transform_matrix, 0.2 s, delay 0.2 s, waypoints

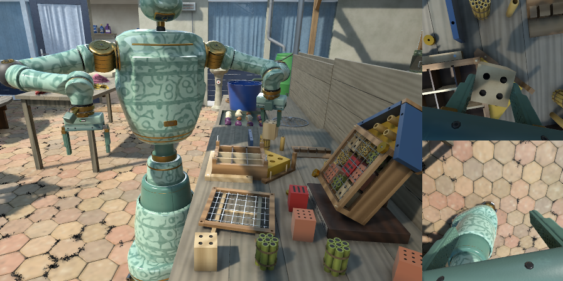R 346 -330 164, 0 0 -100, -20 -98 1, 110. L 356 374 188, -16 18 -97, 76 65 0, 52. Base. Camera 1301 -296 514, -87 37 -34, 39 92 1
right matrix: 0.979 -0.205 -0.003 0.346 -0.205 -0.979 -0.005 -0.330 -0.002 0.005 -1.000 0.164; gripper: 0.110
left matrix: -0.634 0.756 -0.165 0.356 0.733 0.655 0.185 0.374 0.248 -0.004 -0.969 0.188; gripper: 0.052
base: 0.000 0.000 0.000

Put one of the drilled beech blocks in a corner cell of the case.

right matrix: 0.978 -0.208 0.007 0.346 -0.208 -0.978 0.006 -0.330 0.006 -0.007 -1.000 0.164
left matrix: -0.816 0.536 -0.216 0.332 0.520 0.844 0.128 0.331 0.251 -0.008 -0.968 0.182; gripper: 0.042
